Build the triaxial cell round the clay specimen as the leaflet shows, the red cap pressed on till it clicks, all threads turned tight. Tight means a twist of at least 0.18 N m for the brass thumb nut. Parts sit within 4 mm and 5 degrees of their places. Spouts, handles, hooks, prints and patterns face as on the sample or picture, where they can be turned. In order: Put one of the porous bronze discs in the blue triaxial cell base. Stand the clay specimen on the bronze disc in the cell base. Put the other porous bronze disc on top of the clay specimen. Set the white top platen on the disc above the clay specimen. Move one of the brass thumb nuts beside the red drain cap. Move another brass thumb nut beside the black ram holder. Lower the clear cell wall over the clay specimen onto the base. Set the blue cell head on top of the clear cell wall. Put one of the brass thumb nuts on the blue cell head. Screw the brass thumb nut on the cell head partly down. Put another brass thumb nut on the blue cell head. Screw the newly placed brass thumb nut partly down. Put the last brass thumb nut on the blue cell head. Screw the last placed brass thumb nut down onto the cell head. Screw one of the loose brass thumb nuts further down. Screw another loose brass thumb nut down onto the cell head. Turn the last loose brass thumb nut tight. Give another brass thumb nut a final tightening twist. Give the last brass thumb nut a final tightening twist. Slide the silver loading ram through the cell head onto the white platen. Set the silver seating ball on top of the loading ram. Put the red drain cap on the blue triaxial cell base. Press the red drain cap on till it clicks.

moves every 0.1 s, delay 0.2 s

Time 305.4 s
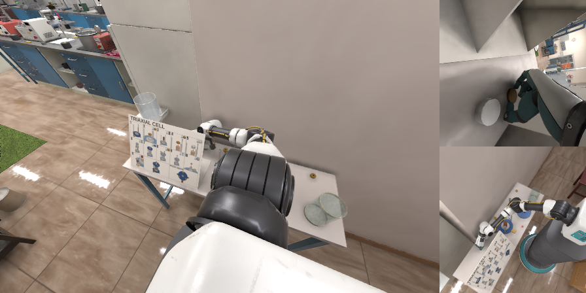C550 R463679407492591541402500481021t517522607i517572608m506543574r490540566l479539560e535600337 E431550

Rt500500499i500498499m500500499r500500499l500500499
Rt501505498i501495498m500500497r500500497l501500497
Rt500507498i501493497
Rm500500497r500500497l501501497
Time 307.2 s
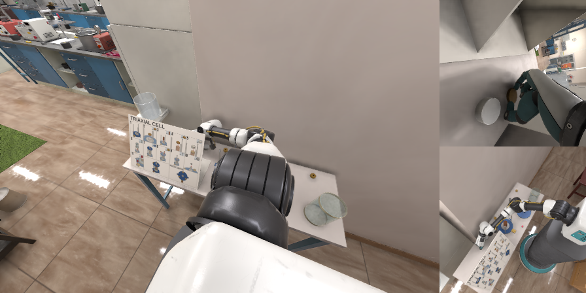C550 R463679407493591541402501481018t517523607i517569607m506545563r490542557l478542551e536600337 E431550

R500492498m500500501r500501500
Rr500500501
Rl501500501
hold
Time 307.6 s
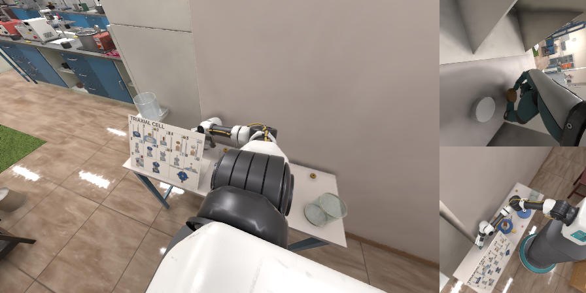C550 R463676407493591541402501481019t517523607i517569608m506545563r490543556l478542551e538597338 E431550

hold
hold
R499498498
R498498498
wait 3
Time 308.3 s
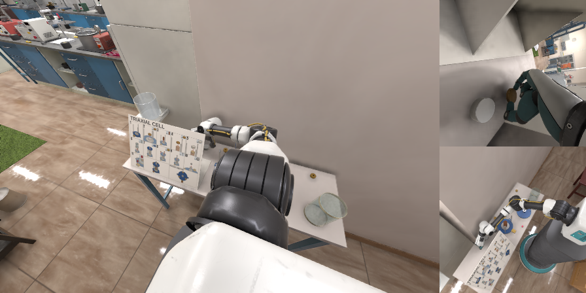C550 R463676407493591541402501481019t517523607i517569608m506545564r490542557l479542552e538597338 E431550

R498495498
R496493497
R496493497
R498496498
R499497499
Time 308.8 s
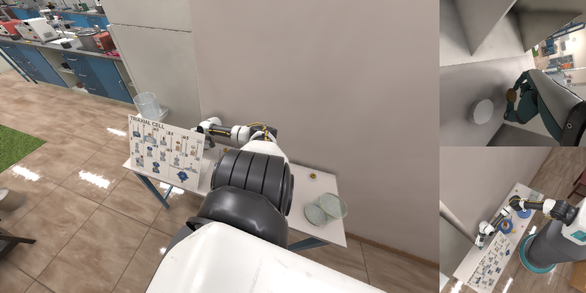C550 R462675407493591541402501481019t517523607i517569608m506545564r490542557l479542552e538597338 E431550

hold
hold
R499496499
R499495500
R499494501
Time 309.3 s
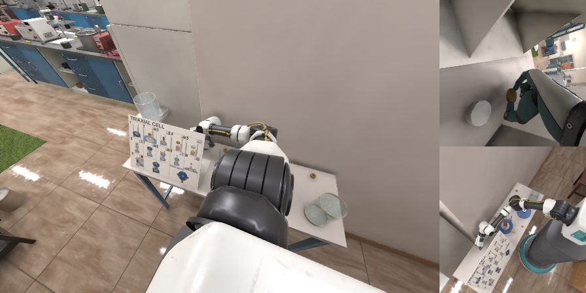C550 R462674406493591541402501481019t517523607i517569608m506545564r490542557l479542552e538597338 E431550

R499494501
R499493501
R499494500
hold
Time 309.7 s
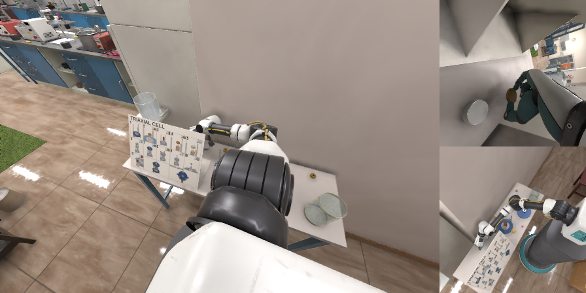C550 R462673407493591541402501481019t517523607i517569608m506545564r490542557l479542552e538596339 E431550

R500497499
hold
hold
hold
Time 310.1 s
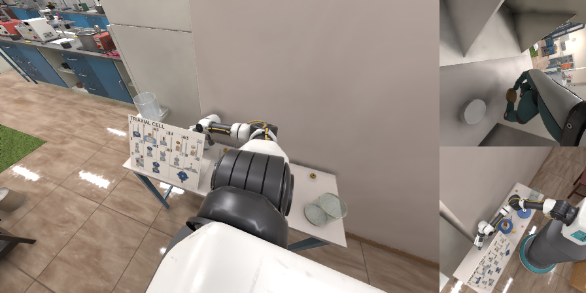C550 R462672408493591541402501481019t517523607i517569608m506545564r490542557l479542552e538595340 E431550

R497487497500499501500
R493475496
R484464499499499501500
R476461503
R469459507499500500500
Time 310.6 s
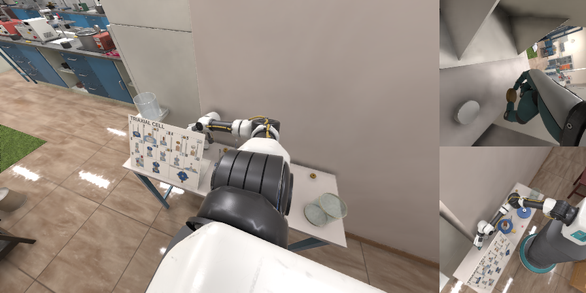C550 R460666407491591541402500480019t517523607i517569608m506545564r490542557l479542552e539591341 E431550

R466461508499501499500
R464462509
R464462509499502500500
R466459505499503500500
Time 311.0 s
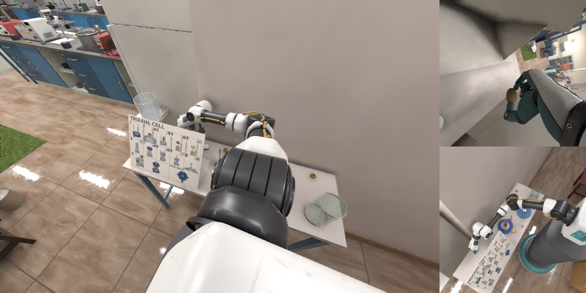C550 R449652410492591540402500480019t517523607i517569608m506545564r490542557l479542552e534590344 E431550

R469458500499505500500
R474456492500507500500
R478454486500509500500
R483453481501511500500
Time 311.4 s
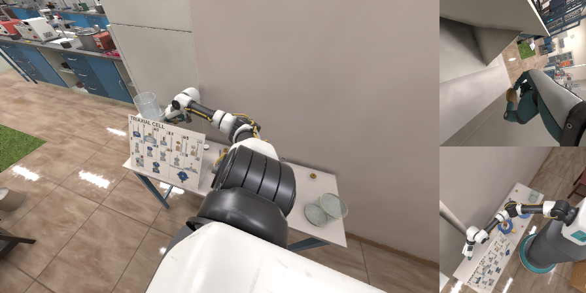C550 R436637412494592539401500485019t517523607i517569608m506545564r490542557l479542552e522594344 E431550

R485453478501512500500
R486454476501512500500t500503498i500495498
R486454475500512500500t500504498
R485456474500513500500i501494498r500501499l500500499
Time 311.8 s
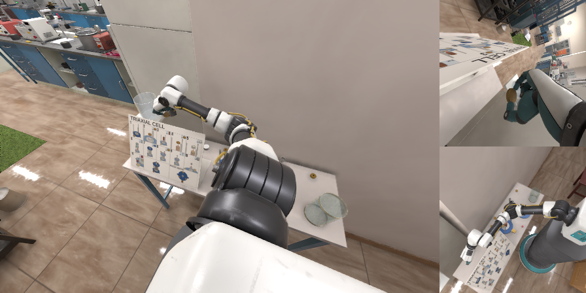C550 R430620405500592540400500499019t517523607i517569608m506545564r490542557l479542552e519594345 E431550

R486459471500513500500t500505498i501493497m500500499
R485465465501513500500t500506498i501492497
R486470459501512499500t500507497i501491496
R487480455501512499500
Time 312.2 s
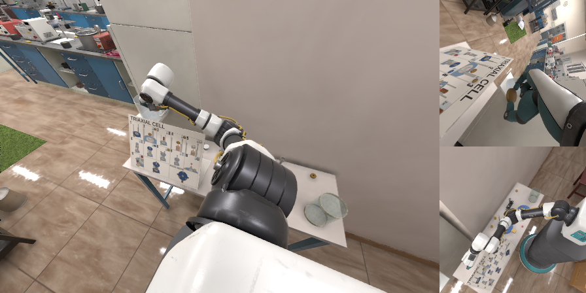C550 R425604395506592540401500516019t517523607i517569608m506545563r490543556l478542551e509597343 E431550

R489486455501511499500t501509497i502490497
R491491460501509498500
R492492467501507498500
R495495480
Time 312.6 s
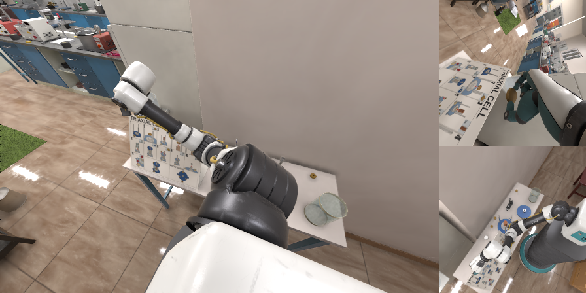C550 R421597379512591539405499531019t517523607i517568608m506545563r490543556l478542551e491606333 E431550

R499498491t500507497i501491496
R501499498t500505498i501494497r500500499
R501499499500500500500t500504498
Ri501495498m500500501r500500501l500500501
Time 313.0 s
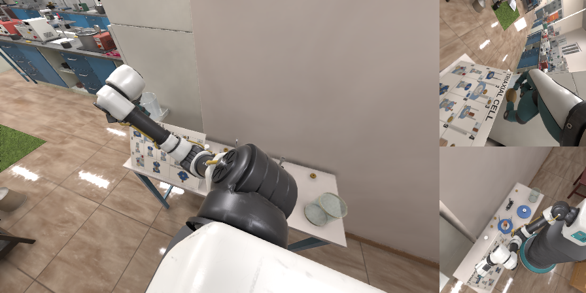C550 R419596373516591539407501536019t517523607i517568608m506545563r490543556l478542551e480610324 E431550

hold
B499500496
B497500485
B493501469
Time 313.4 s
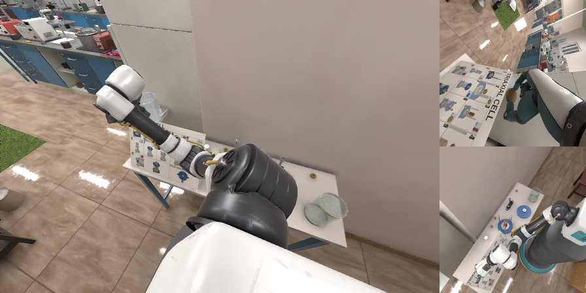C550 R419596373516591539407500536019t517523607i518569608m506545564r490543557l478542552e480610323 E431550

B489502453
B486503440
B485503431
B484503427
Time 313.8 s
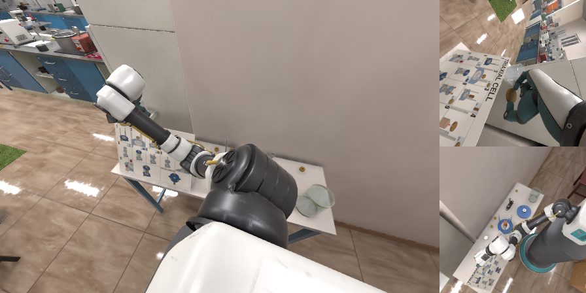C550 R420596373516591539407501536019t517523607i518569608m506545564r490543557l478542552e479610323 E431550

B484503426
B485503430
B487502439
B489501452
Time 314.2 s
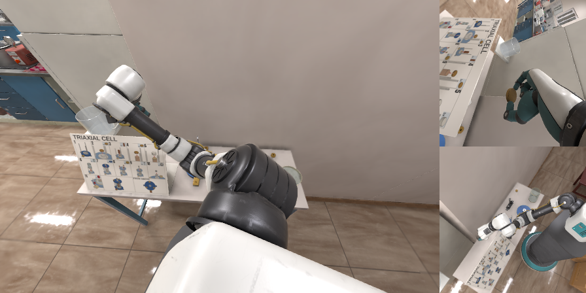C550 R419596373516591539407500536019t517523607i518569608m506545564r490543557l478542552e477610323 E431550

B493501467
B497501484
hold
hold
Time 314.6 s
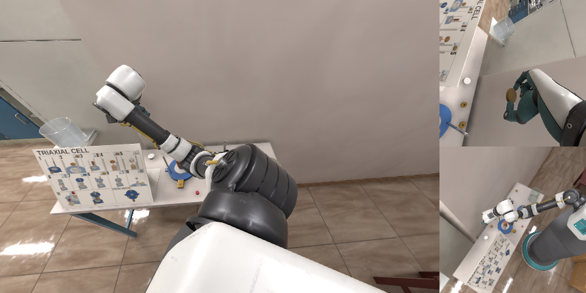C550 R419596373515591539407500536019t517523607i518569608m506545564r490543557l478542552e478610324 E431550

hold
R501498499
hold
hold
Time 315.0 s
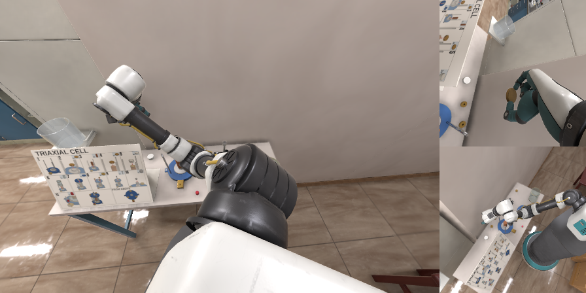C550 R419596373516591539407501536019t517523607i518569608m506545564r490543557l478542552e480610323 E431550

hold
hold
R508510495500504500500
R517522491500509500500
R525535487500514500500
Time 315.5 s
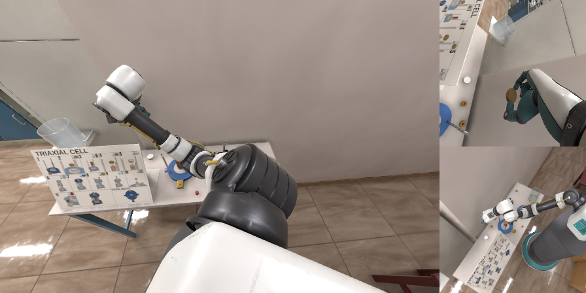C550 R419596373516591539407501536019t517523607i518569608m506545564r490543557l478542552e480610324 E431550

R528540484500516500500
R530544483500518500500
R531544484500518500500
R531544484500518500500
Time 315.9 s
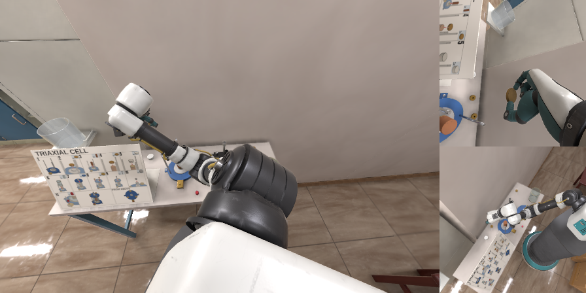C550 R427608369521591536413501550019t517523607i518569608m506545564r490543557l478542552e489618318 E431550

R530544484500517500500
R529544484500517500500
R527542486500516500500
R522539489500513499500
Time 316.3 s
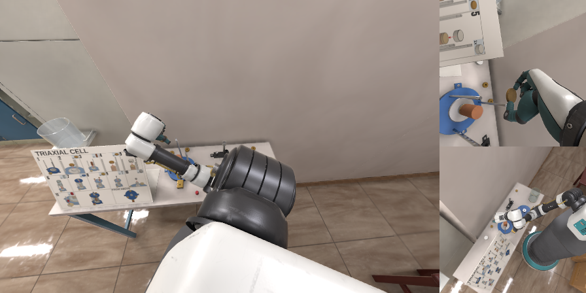C550 R439625363529591530427500569019t517523607i518569608m506545564r490543557l478542552e502627308 E431550

R516535492500509499500
R509529495
R504523497500502500500
R500513498
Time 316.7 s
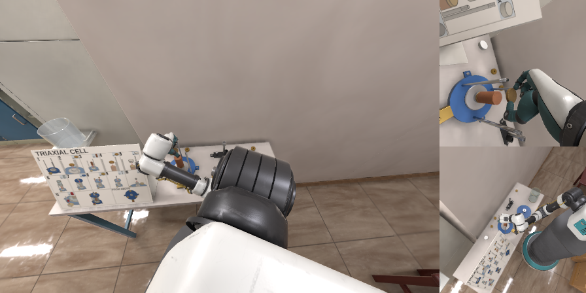C550 R448641359534591525440500580019t517523607i518569608m506545564r490543557l478542552e511631299 E431550

hold
hold
hold
hold
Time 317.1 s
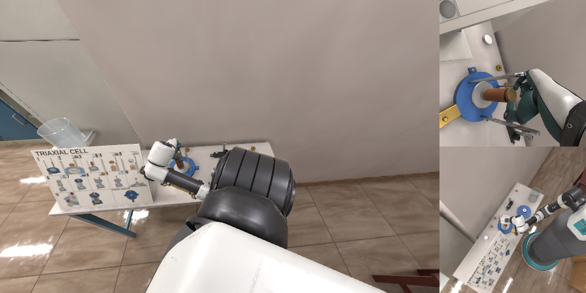C550 R449648358534591524442500581019t517523607i518569608m506545564r490543557l478542552e514632296 E431550

R499499500
R499500500
R499502500
R499503499
R500503499
R500503499
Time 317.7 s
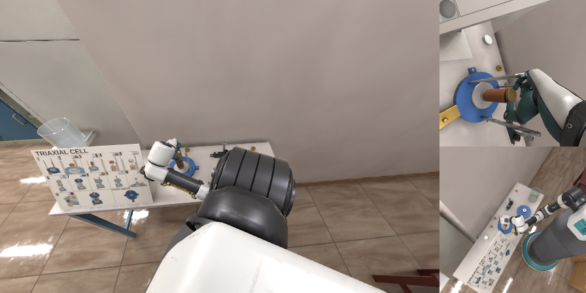C550 R449648359534591524442500581019t517523607i518569608m506545564r490543557l478542552e514632296 E431550

Rt499503499i501494498m500499501r500499500
hold
Rt499504499
hold
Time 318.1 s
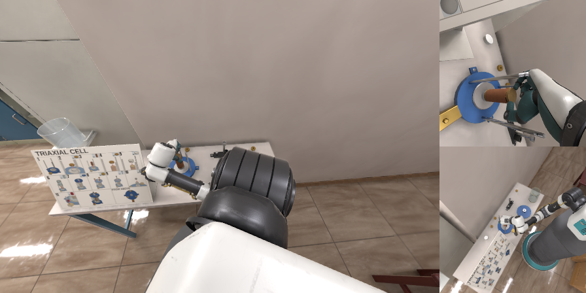C550 R449650359534591524442500581018t517523607i518569608m506545564r490543557l478542552e514632295 E431550

Rt500503499
Rt500502499i500497499
Rt501500500i500499500
Rt500498500i500502500
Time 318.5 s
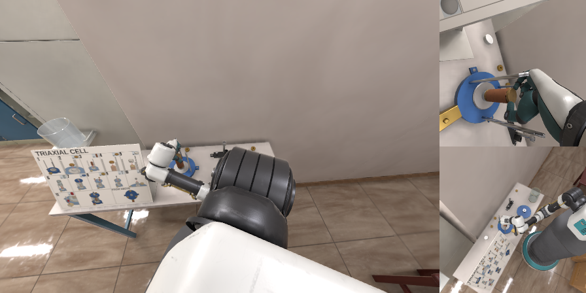C550 R449650359534591524442500581018t516523607i518569608m506544565r490542557l478542552e514632295 E431550

Rt500495500i500504500
Rt497493500i499508499m500500502r500500502l500500501
Rt499495500m500499506l500498504
Rt500499500i499503500m500500506r500498506l500499503
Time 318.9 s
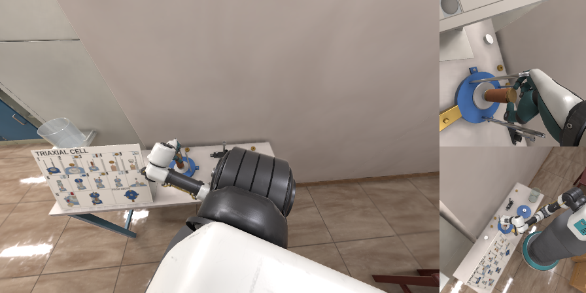C550 R449650359534591524442500581021t516521607i518571608m506544565r490542557l478542552e514632295 E431550

Rt501501499m500500506l501498505
Rm500500504r500500503l501499504
Rm500500503r500500502l501499503
R499493499r500500502l500500502
